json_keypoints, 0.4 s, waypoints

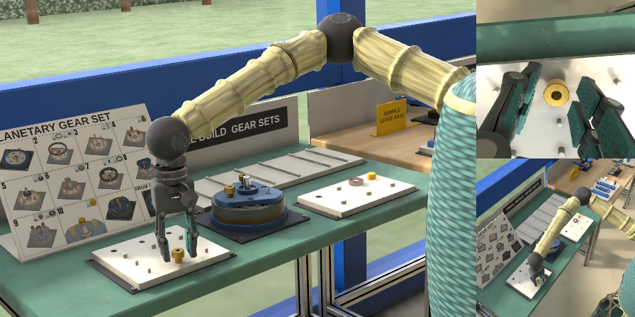R 692 132 51, 0 0 -100, 59 81 0, 42. Camera -224 1076 615, 59 -75 -28, -79 -61 -6
{"arm": {"points": [692.3, 132.0, 171.0, 673.5, 107.3, 51.1, 710.0, 157.0, 51.0]}}

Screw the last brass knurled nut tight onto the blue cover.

{"arm": {"points": [690.8, 132.4, 170.6, 681.0, 118.1, 50.6, 701.4, 146.0, 50.6]}}
